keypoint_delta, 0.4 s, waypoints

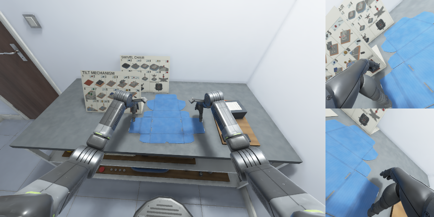R 236 600 532, 0 99 -12, 1 12 99, 96, tips 15 -12 123, 21 106 124, 4 106 125, -13 107 122, -28 104 102. L -180 599 535, 0 99 -12, -1 -12 -99, 96, tips 15 12 123, 21 -106 124, 4 -106 125, -13 -107 122, -28 -104 102. Base. Head 4 45. Camera 1441, 0 72 70, 100 0 0

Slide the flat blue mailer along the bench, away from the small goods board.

R498546496502499499500500499 L499547495499499501499499501 B500500500
